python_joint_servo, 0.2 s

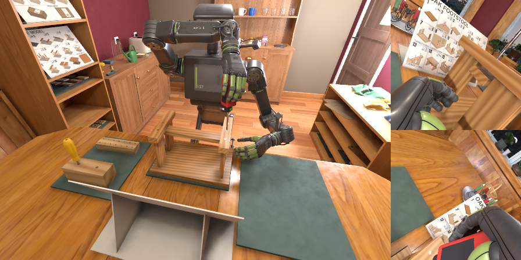R joints 127 -2 -89 88 85 -80 65, 423 143 1129, 14 -10 -99, 90 42 9, 35, tips 2 20 123, 22 68 125, 5 72 126, -13 77 122, -28 67 109. L joints -11 23 19 116 98 -67 12, 374 192 879, -5 -96 -28, -99 8 -11, 75, tips 15 -2 124, 21 -92 125, 4 -91 125, -13 -92 122, -28 -94 108. Torso joints 348. Base. Camera 1055 164 1397, -81 -20 -56, -24 97 0
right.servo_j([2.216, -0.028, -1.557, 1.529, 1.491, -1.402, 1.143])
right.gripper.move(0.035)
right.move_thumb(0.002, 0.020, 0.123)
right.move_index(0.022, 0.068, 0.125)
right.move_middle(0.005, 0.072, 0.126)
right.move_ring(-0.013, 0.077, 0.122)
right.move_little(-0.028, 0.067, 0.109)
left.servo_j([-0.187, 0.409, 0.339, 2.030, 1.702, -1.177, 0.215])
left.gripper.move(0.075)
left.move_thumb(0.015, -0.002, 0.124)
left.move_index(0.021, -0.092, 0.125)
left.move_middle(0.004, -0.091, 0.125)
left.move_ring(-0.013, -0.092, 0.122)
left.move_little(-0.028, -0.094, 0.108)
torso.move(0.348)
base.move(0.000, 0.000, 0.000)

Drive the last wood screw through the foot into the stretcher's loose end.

right.servo_j([2.196, -0.031, -1.576, 1.549, 1.486, -1.396, 1.161])
right.gripper.move(0.020)
right.move_thumb(0.016, 0.052, 0.115)
right.move_index(0.021, 0.055, 0.121)
right.move_middle(0.004, 0.062, 0.123)
right.move_ring(-0.012, 0.073, 0.121)
left.servo_j([-0.185, 0.410, 0.339, 2.027, 1.702, -1.177, 0.216])
left.move_middle(0.004, -0.091, 0.126)
left.move_ring(-0.012, -0.091, 0.122)
